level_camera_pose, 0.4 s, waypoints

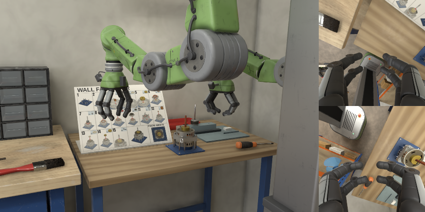R 243 240 1089, 1 100 0, -77 1 63, 27, tips 18 -25 131, 18 17 131, -18 17 131, -18 -17 131. L -151 214 959, 0 100 0, 62 0 78, 46, tips 18 32 146, 18 -30 146, -18 -30 146, -18 30 146. Base. Camera 423, 0 19 98, 100 -1 0
R561560522501600500423501563027t500500500i500500500m500500500r500500500 L462554490500600500562500578046t500500500i500500500m500500500r500500500 B500500500

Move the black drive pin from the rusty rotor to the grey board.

R550558525500600500446501584000t500512497i500488495m500488495r500512495 L462554490500600500562500578051t500501500i500496500m500496500r500504500
